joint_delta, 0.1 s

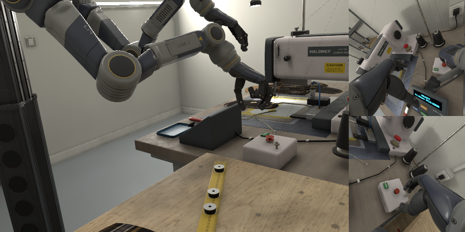R joints 21 47 -58 71 15 -69 41, 634 -131 975, 1 0 -100, 99 -10 1, 37, tips 15 21 124, 24 73 125, 6 73 125, -10 40 66, -21 39 60. L joints -19 51 -7 79 -9 -96 21, 601 23 1132, 0 0 -100, -100 0 0, 96, tips 15 12 123, 21 -106 124, 4 -106 125, -13 -107 122, -28 -104 102. Torso joints 716. Camera 368 -1026 1226, 4 96 -28, 99 -6 -9

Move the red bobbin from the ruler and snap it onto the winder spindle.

done
